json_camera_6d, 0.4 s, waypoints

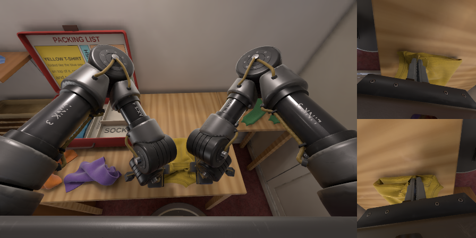R 75 208 587, -12 40 91, 2 92 -40, 3. L -67 216 581, 10 39 91, -4 -92 40, 3. Base. Head 0 52. Camera 625, 0 -62 -79
{"right": {"position": [0.075, 0.208, 0.587], "rotation": [0.992, 0.034, 0.119, 0.017, 0.915, -0.403], "gripper": 0.003}, "left": {"position": [-0.067, 0.216, 0.581], "rotation": [-0.994, 0.082, 0.078, -0.044, -0.915, 0.400], "gripper": 0.003}, "base": [0.000, 0.000, 0.000], "head": [0.002, 0.906]}

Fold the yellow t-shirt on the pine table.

{"right": {"position": [0.076, 0.200, 0.591], "rotation": [0.994, 0.031, 0.103, 0.021, 0.884, -0.466], "gripper": 0.025}, "left": {"position": [-0.068, 0.207, 0.585], "rotation": [-0.995, 0.081, 0.065, -0.042, -0.883, 0.467], "gripper": 0.025}, "base": [0.001, 0.000, 0.000], "head": [0.002, 0.906]}
